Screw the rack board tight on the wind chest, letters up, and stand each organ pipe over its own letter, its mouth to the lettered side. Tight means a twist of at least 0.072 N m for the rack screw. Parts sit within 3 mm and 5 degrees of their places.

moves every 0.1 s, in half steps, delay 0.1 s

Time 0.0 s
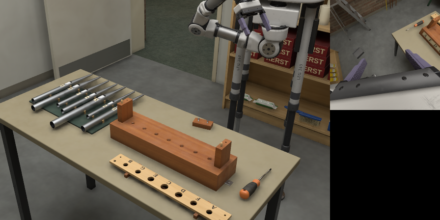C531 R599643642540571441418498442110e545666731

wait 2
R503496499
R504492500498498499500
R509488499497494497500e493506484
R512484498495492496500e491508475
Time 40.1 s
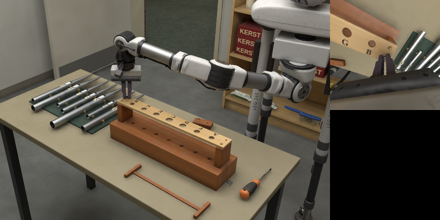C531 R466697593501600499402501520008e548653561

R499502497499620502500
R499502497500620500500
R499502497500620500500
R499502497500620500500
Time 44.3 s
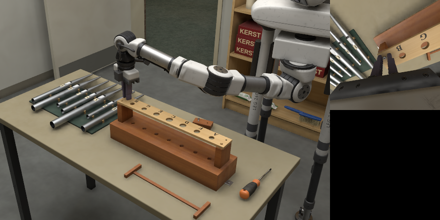C531 R466697593500600498576499435014e547658560

R498504499502378501500
R500504500502380501500
R501504503500380500500
R498504504500380500500
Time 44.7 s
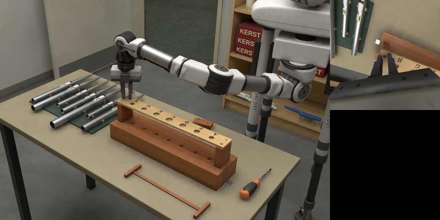C531 R467697592500600499600500506015e548657560

R498504504502380501500
R498504504502380501500
R497504501500378500500
R497502501500378500500
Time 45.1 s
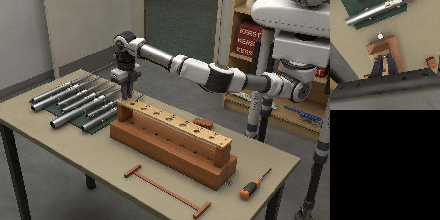C531 R466697593501600499550501586015e548655560

R498502499499378502500
R498504499499380502500
R498504499500380500500
R498504499502378501500
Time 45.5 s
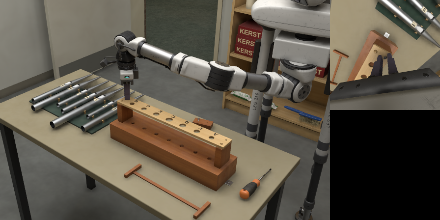C531 R467697593501600499466501594015e548653561

R498502499500378500500e503498499
R500504500500380500500
R499504502500380500500
R501504503500378500500
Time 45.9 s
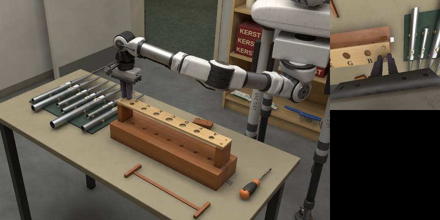C531 R466697593500600499406501534015e549652561

R501504503500378500500
R498504504500380500500
R498504499500380500500
R497504501500398500485
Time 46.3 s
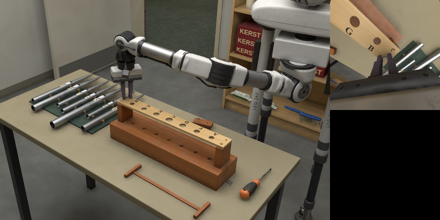C531 R467697593501600499414500449015e549650561

R497504501500442500500
hold
R498504499
hold
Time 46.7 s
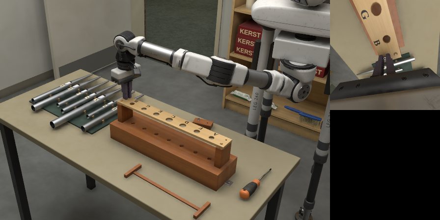C531 R467697593501600499430500429008e549649562

hold
R498504499499518502500
R498504499499564502500
R498504499500602500500
R498504499500620500500
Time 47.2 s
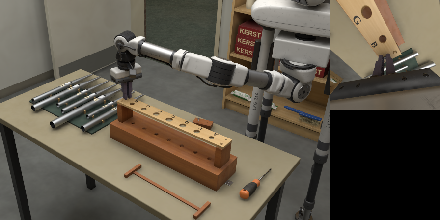C531 R466697593501600499408500461008e549650561

R498504499500622500500
R498502499500624500500
R499502497500624500500
R499502497500622500500
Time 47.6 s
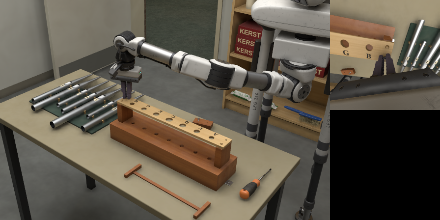C531 R466697593501600499411501546008e548652561

R499502497500622500500
R499502497500624500500
R499502497500624500500
R499502497500622500500
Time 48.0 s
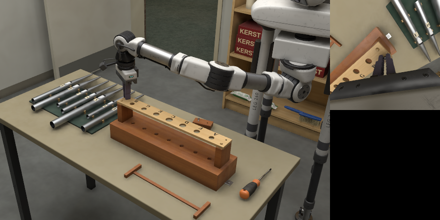C531 R466697593501600499479501598008e548654561

R499502497500622500500
R499502497500622500500
R499502497500622500500
R499502497500622500500
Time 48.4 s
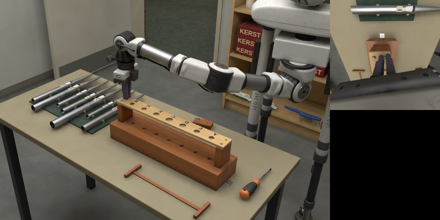C531 R466697593501600499561500579008e548656560

R499502497500622500500
R500502496500622500500
R500502496500624500500
R500502496500622500500
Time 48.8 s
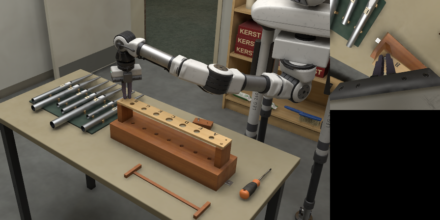C531 R466697594501600499600499503008e547657560

R499504497499622502500
R499504497499622502500
R499504497500622500500
R500504496500622500500
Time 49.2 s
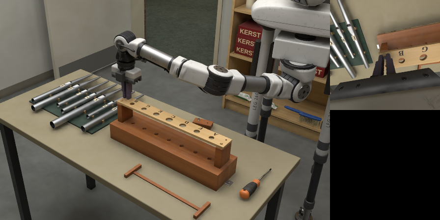C531 R467697593500600499567499426008e547658560

R499504497500624500500
R499504497500624500500
R499504497499604502500
R499504497499560502500
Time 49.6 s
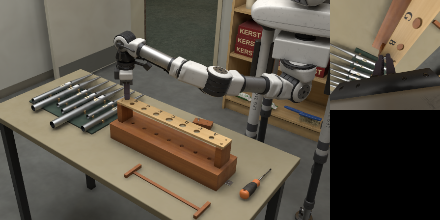C531 R467697593500600499490499400008e547659560

hold
hold
R500500500500500500500
hold
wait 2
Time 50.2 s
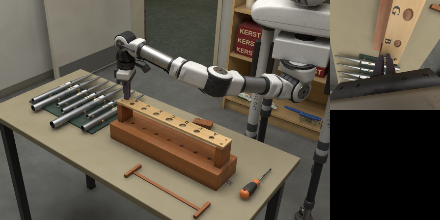C531 R467697593500600499482499402008e547659560

R500500500500500500510
R500500500500500500507
hold
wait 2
R498502499500470500500
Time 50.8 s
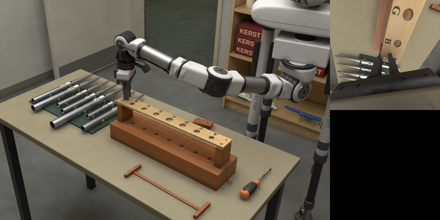C531 R467697593500600499482499402015e547659560

R499502497500424500500
R499504497500392500500
R499504497500382500500
R500504500500380500500
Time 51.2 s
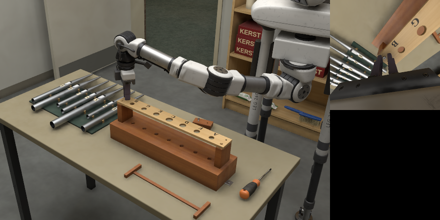C531 R466697593500600499547499412015e547658560

R500504500500380500500
R500504500502378501500
R498504499502378501500
R497504501500380500500
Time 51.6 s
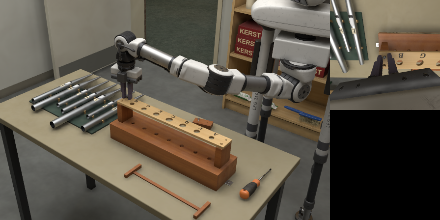C531 R466697593500600499598500480015e548657560

R498504504500380500500
R498504504502380501500
R500504500502380501500
R500504500500380500500
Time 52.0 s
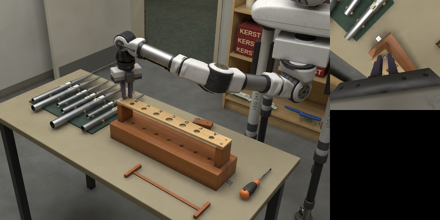C531 R466697593500600499585500553015e548656560

R499502502500380500500
R497502501500378500500
R498504499500378500500
R498504499500380500500
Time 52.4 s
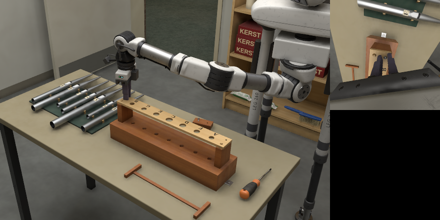C531 R466697593501600499502501600015e548654561

R500502500500380500500
R501504498500378500500
R500502500500380500500
R500502500500380500500
